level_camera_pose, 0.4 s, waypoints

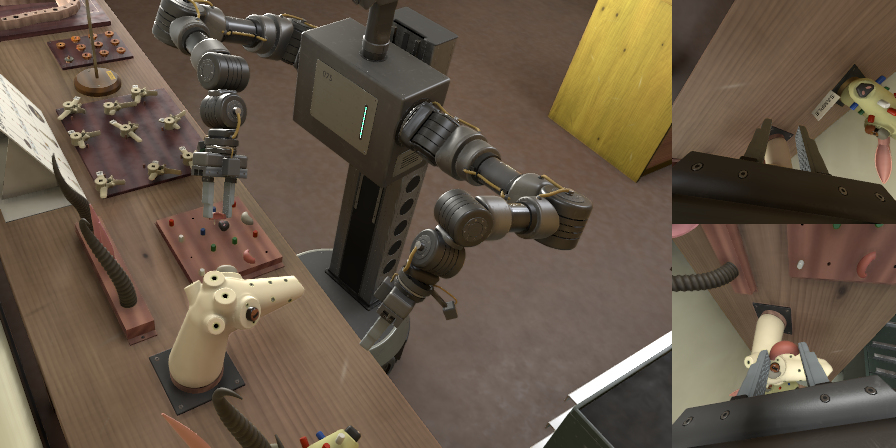R -122 931 987, 3 78 -63, 71 42 57, 40. L 195 958 717, -43 86 -28, -36 -45 -82, 34. Base. Camera 1162, 9 68 72, 99 -13 0
R469733497503578437571542557040 L549739429457586472464455418034 B500500500

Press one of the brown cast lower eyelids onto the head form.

R476734477508564424594521528030
